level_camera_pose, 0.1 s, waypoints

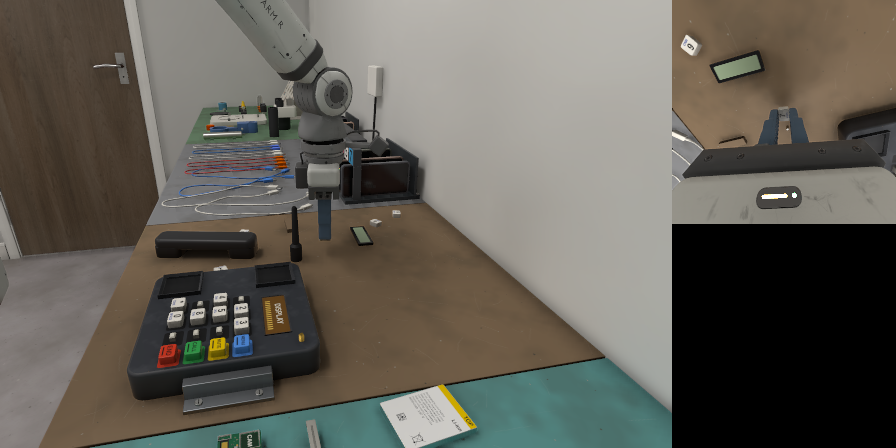R -19 294 653, 0 100 0, 2 0 -100, 15. Base. Camera 339, 0 40 92, 100 0 0
R495574413500600500502500400015 B500500500

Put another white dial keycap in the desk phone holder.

R495566388501600500460501408010 B499500500
